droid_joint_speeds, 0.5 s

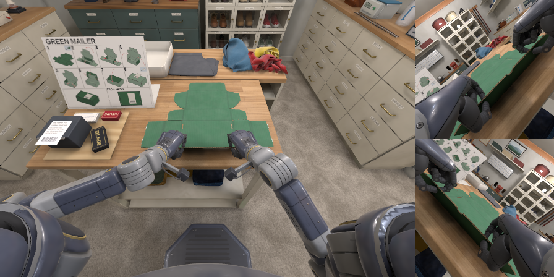R joints 92 20 -116 130 5 -63 16, 425 -91 42, 34 12 -93, 88 32 36, 0, tips 19 37 106, 19 53 107, 6 45 63, -10 42 56, -22 42 51. L joints 68 57 -115 130 1 -59 61, 424 96 41, 35 -12 -93, -88 31 -37, 0, tips 19 -37 106, 19 -53 108, 6 -45 63, -10 -42 56, -22 -42 51. Torso joints 511. Base. Head 0 54. Camera 104 0 542, 59 0 -81, 0 -100 0

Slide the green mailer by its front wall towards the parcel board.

[0.01, 0.01, -0.01, 0.01, 0.00, 0.00, 0.01, 0.96, -0.003, -0.051, 0.028, -0.010, 0.049, 0.029, 0.000, -0.002, 0.002, 0.003, -0.001, 0.001, -0.001, 0.000, 0.002, 0.01, 0.01, -0.01, 0.00, 0.01, 0.02, 0.00, 0.96, -0.002, 0.052, 0.028, -0.011, -0.050, 0.030, 0.000, 0.000, 0.000, 0.000, 0.003, 0.000, -0.001, 0.002, 0.001, 0.000, 0.000, 0.000, 0.000, 0.00, 0.00]
